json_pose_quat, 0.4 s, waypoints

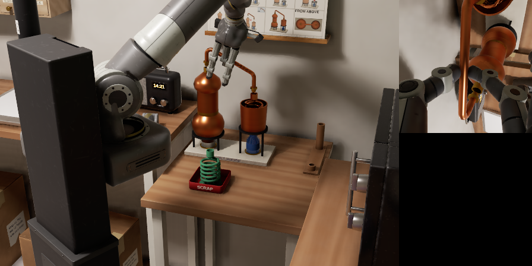R 685 247 360, 30 39 -87, -88 -25 -41, 7, tips 0 -18 175, 30 97 176, 0 12 178, -30 96 176. Base. Camera -614 -1060 939, 60 68 -42, 74 -67 -2
{"arm": {"position": [0.685, 0.247, 0.360], "rotation": [0.251, -0.789, 0.561, -0.010], "gripper": 0.007, "thumb": [0.000, -0.018, 0.175], "index": [0.030, 0.097, 0.176], "middle": [0.000, 0.012, 0.178], "ring": [-0.030, 0.096, 0.176]}, "base": [0.000, 0.000, 0.000]}

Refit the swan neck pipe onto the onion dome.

{"arm": {"position": [0.685, 0.246, 0.352], "rotation": [0.251, -0.789, 0.561, -0.009], "gripper": 0.000, "thumb": [0.000, -0.001, 0.168], "middle": [0.000, -0.014, 0.164]}}
